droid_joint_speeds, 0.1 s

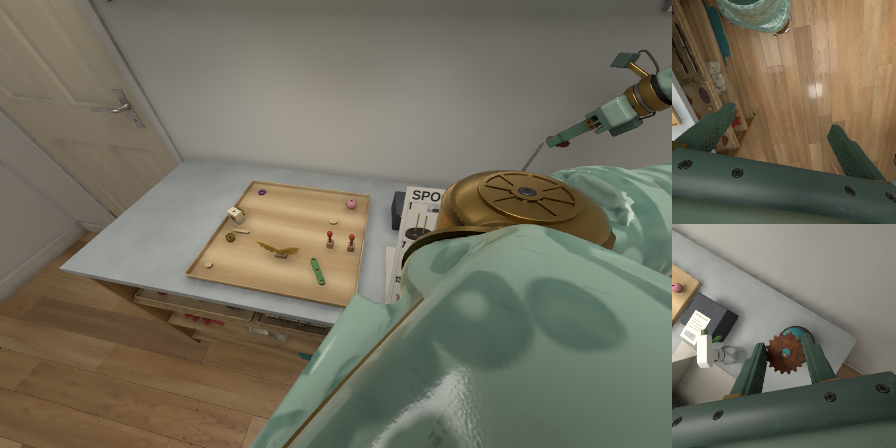R joints 88 139 -82 55 -85 95 -92, -34 -799 286, 51 -20 -84, -36 -93 0, 41. L joints 141 62 -111 128 154 -114 100, 349 265 326, 0 0 -100, 0 100 0, 110. Torso joints 337. Base. Head -55 48. Camera 111 -64 551, 38 -55 -74, -82 -57 0

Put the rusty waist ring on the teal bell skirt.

[0.06, -0.14, -0.05, -0.09, 0.00, -0.09, 0.05, 0.68, 0.02, 0.04, 0.00, 0.02, 0.01, -0.02, 0.00, 0.00, 0.000, 0.000, 0.000, 0.00, 0.00, 0.00]
